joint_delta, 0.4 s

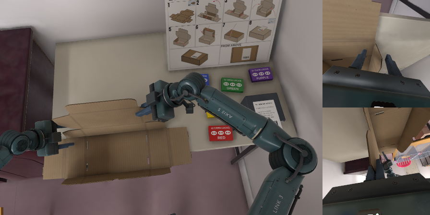R joints 83 56 -81 94 -61 60 -49, 518 -159 955, 14 70 -70, -98 19 -1, 2. L joints 88 37 -108 83 108 -42 110, 563 105 820, 21 -50 -84, 92 -19 34, 55. Torso joints 328. Base. Camera 210 -143 1709, 37 -10 -92, -30 -96 -1

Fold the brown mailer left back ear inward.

R495499498498502499497498 L537534451582463532561501
